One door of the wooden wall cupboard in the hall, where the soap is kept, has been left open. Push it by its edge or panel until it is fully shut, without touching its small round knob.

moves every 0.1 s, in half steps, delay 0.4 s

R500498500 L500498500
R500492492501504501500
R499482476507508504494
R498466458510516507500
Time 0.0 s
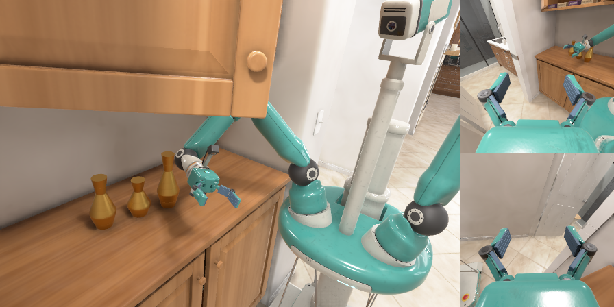C525 R502606400551507414420467450096e520559483 L634563359401509486487512598096e669539433

R499452443512522510482
R500442436515528510500 L501498501
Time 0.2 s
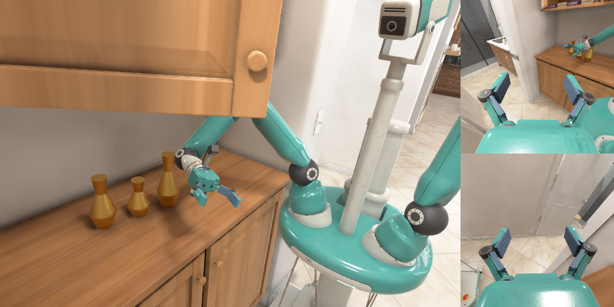C525 R502605399550508414420467450096e521558483 L634563359401509486487512598096e670539433

R501434434514532512467
R505430435512534510500
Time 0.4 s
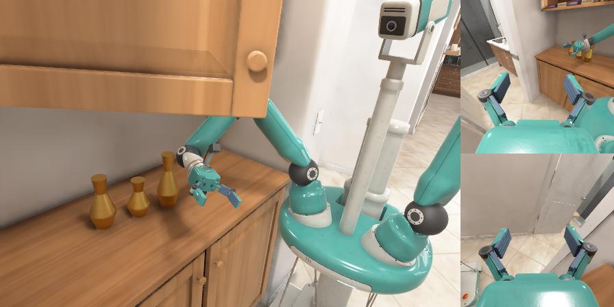C525 R502602395545512412418466453096e524556483 L634563359401509486487512598096e670539433

R506432437510536510470
R509434439507536510500
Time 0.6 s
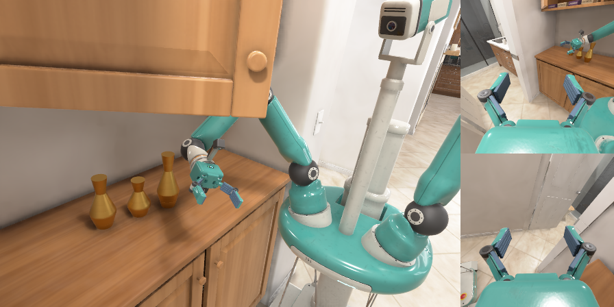C525 R502596388536519409415466460087e529552483 L634563359401509486487512598096e670539433

R509438442505536509473
R509442445501536510500
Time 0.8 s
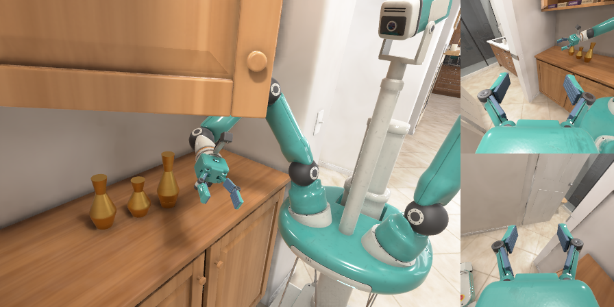C525 R502589380523525406412464469061e534548484 L634563359401508486487512598096e669539433

R509446448498536510484
R509448451494536508500
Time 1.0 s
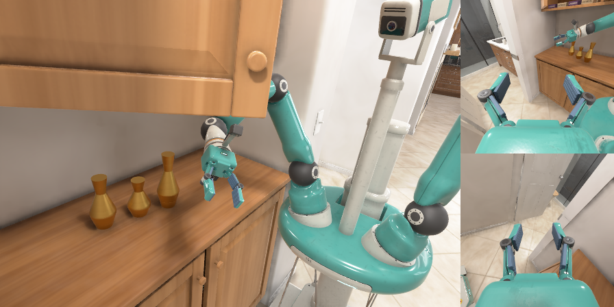C525 R503582373510528405410461479045e539546484 L634563359401508486487512598096e669539433

R506452453490536510476
R505460459490534510500
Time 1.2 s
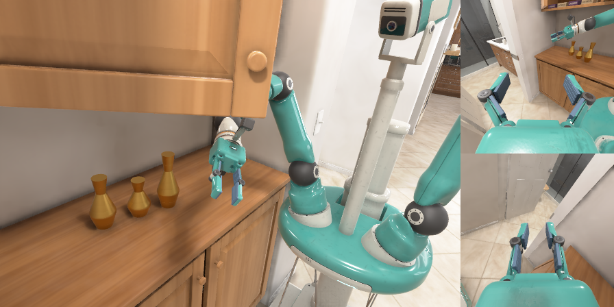C525 R504576367496529404410458491029e542545484 L634563359401508486487512598096e669539433

R507462466487530510500
R507460469484528509500
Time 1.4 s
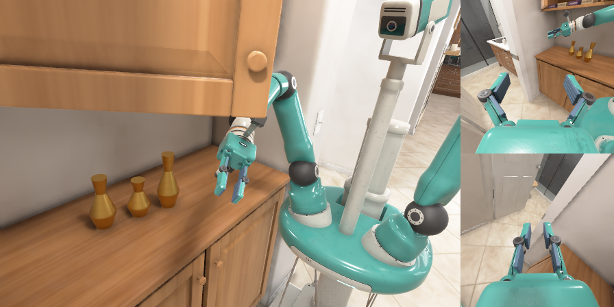C525 R505571361482527405411455504016e544544482 L634563359401509486487512598096e669539433

R508464471481528509500
R506468472479528509500
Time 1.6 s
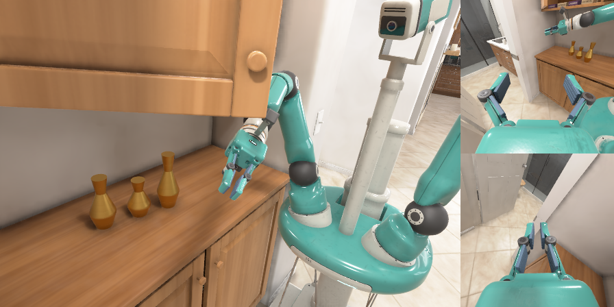C525 R505567357469524408414452517000e545544478 L634563359401509486487512598096e669539433

R506470475477528511500
R508472479477528511500
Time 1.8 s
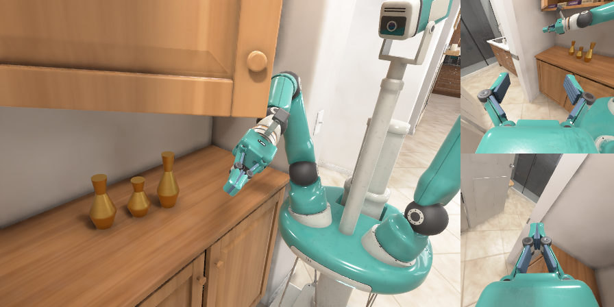C525 R506563353458517411418451529000e546544475 L634563359401509486487512598096e669539433

R510474482474526511500
R508476485474524511500
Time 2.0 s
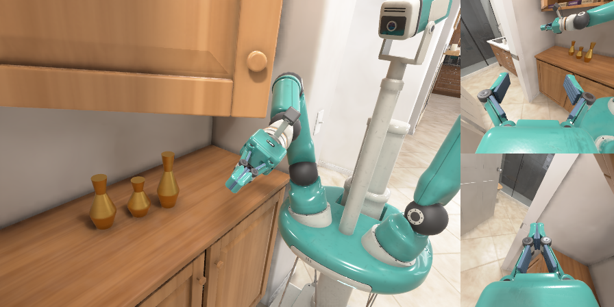C525 R506560350448508415423451541000e547544470 L634563359401509486487512598096e669539433

R506478486473522512500
R506480489473522512500
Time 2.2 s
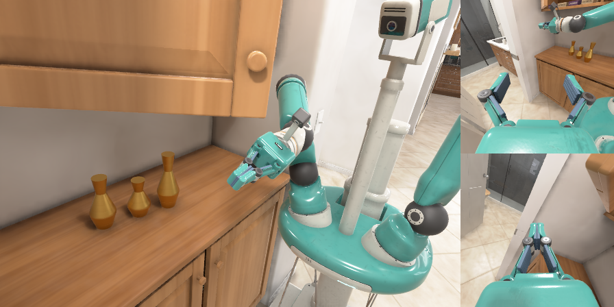C525 R507557347440499420430452553000e549545464 L634563359401509486487512598096e669539433

R506480492473522512500
R506480492473522515500
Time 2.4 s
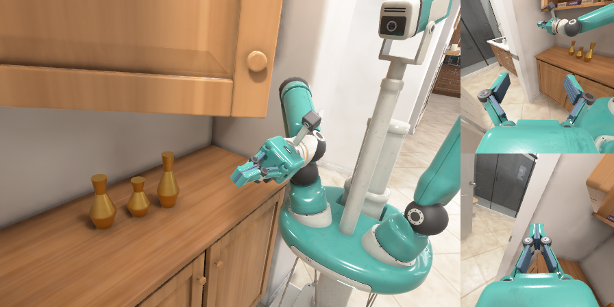C525 R508554346433489427438455564000e550546459 L634563359401509486487512598096e669539433

R506482495473520515500
R506484495471520513500
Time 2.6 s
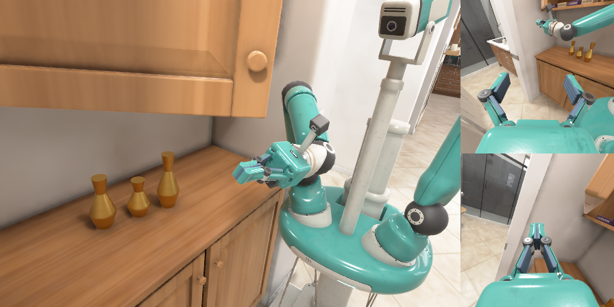C525 R509552344428479434445460573000e551548453 L634563359401509486487512598096e669539433

R506484497471520513500
R508484500473520515500
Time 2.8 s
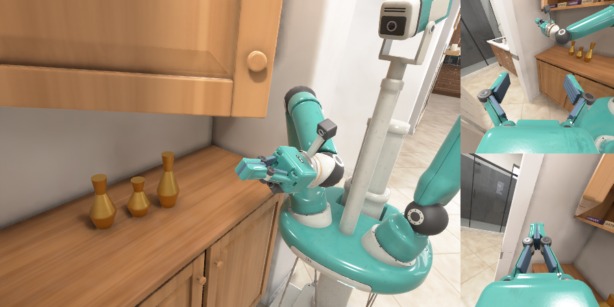C525 R510550343424468443454465581000e552551446 L634563359401509486487512598096e669539433

R508486503473520515500
R510488505471518513500
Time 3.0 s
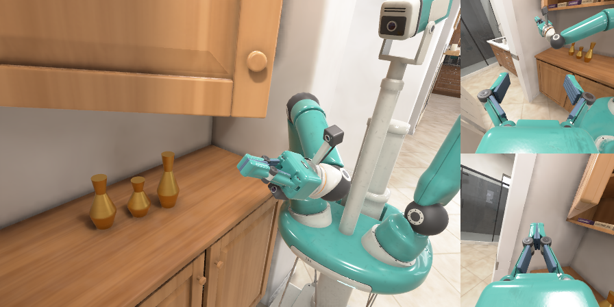C525 R510549343422459453462472588000e554554440 L634563359401509486487512598096e669539433

R511492506474516511500
R513494507480514511500
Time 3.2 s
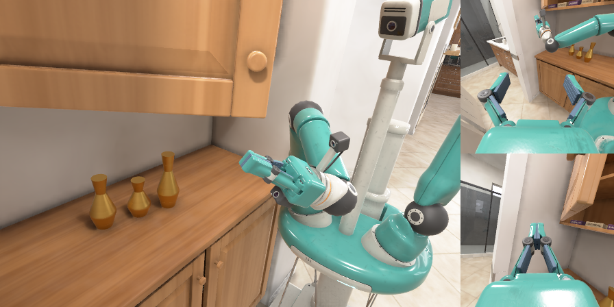C525 R511547342421450464470480593000e555558433 L634563359401509486487512598096e669539433

R510496507484510509500
R505498506489506505500
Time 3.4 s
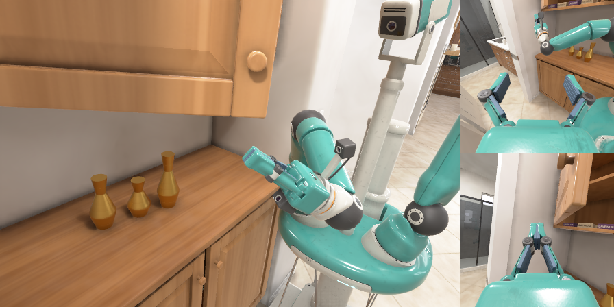C525 R512546343422443475477489597000e556563428 L634563359401509486487512598096e669539433

hold
hold
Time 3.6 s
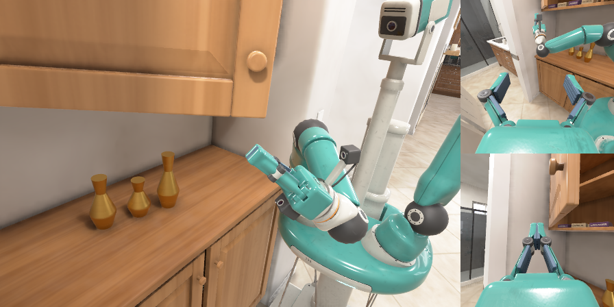C525 R513546343423438484483496598000e557567423 L634563359401509486487512598096e669539433

hold
hold
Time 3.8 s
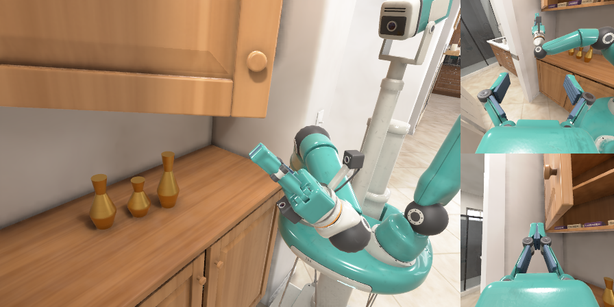C525 R514546344424436489485500599000e558569421 L634563359401509486487512598096e669539433

hold
R500496500
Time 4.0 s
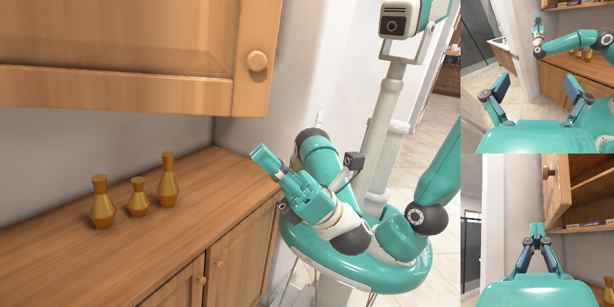C525 R514546344424436489486501599000e558570421 L634563359401509486487512598096e669539433

R500494503
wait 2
R500498500
R499490499
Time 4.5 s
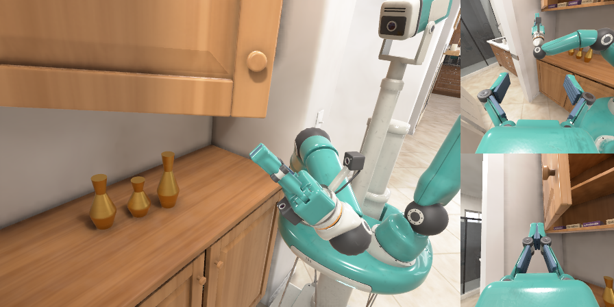C525 R514545344424436489486500599000e558569421 L634563359401509486487512598096e669539433

R496472498
R494454500
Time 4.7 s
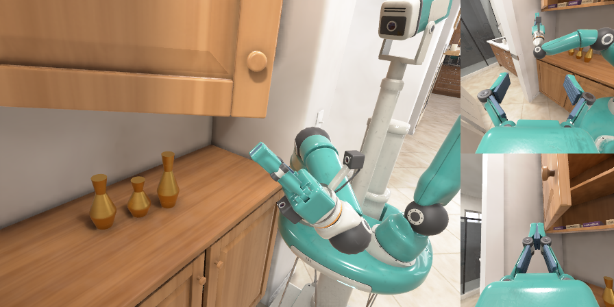C525 R514545344424436489486500599000e558569421 L634563359401509486487512598096e669539433

R491442503
R490442510
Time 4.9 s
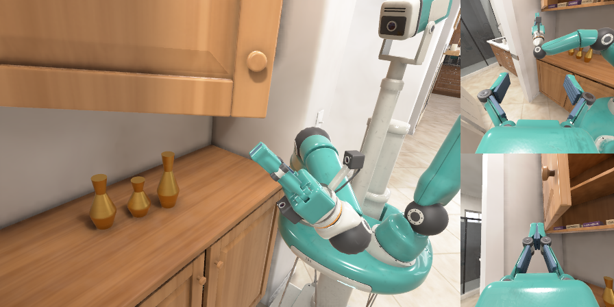C525 R514545344424436489486500599000e558569421 L634563359401509486487512598096e669539433

R488452525
R488466539
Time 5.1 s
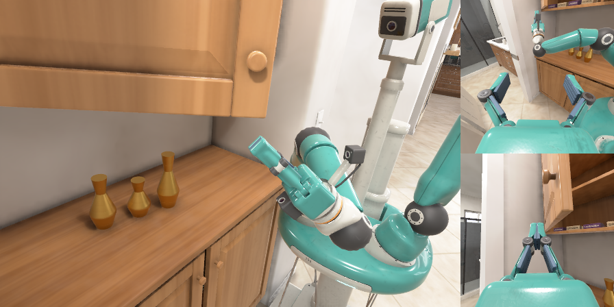C525 R513540344424436489486501599000e558569422 L634563359401509486487512598096e669539433

R487482548500504500500
R488492555501506499500
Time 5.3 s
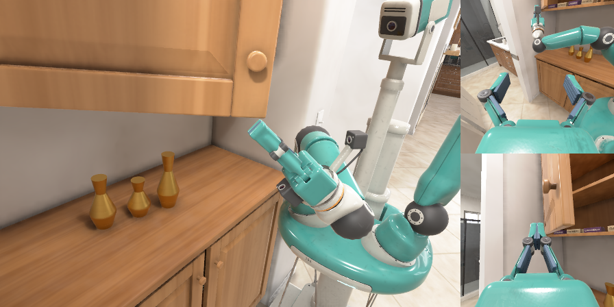C525 R512534345424436489486501599000e558568423 L634563359401509486487512598096e669539433

R485496566501510499500
R479496580499512499500
